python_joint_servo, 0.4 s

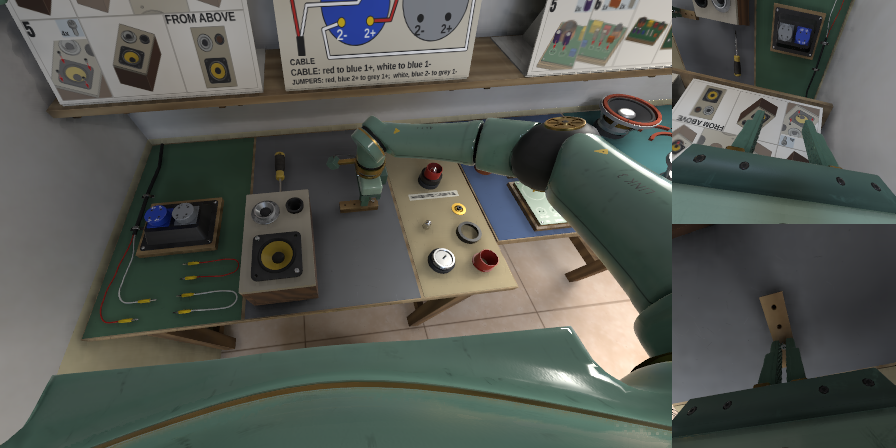R joints 78 19 -102 69 -123 81 -60, 527 -117 37, 0 0 -100, 100 2 0, 8. L joints 120 -5 87 56 -45 -130 -3, 578 422 473, 23 -11 -97, 3 99 -11, 53. Torso joints 358. Base. Head -5 59. Camera 126 -6 596, 51 -4 -86, -9 -100 0
right.servo_j([1.367, 0.325, -1.775, 1.200, -2.153, 1.406, -1.049])
right.gripper.move(0.008)
left.servo_j([2.088, -0.095, 1.524, 0.974, -0.791, -2.267, -0.059])
left.gripper.move(0.053)
torso.move(0.358)
base.move(0.000, 0.000, 0.000)
head.move(-0.085, 1.036)

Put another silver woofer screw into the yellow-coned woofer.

right.servo_j([1.397, 0.350, -1.748, 1.263, -2.175, 1.465, -1.044])
right.gripper.move(0.000)
left.servo_j([2.091, -0.095, 1.525, 0.975, -0.791, -2.269, -0.058])
torso.move(0.357)
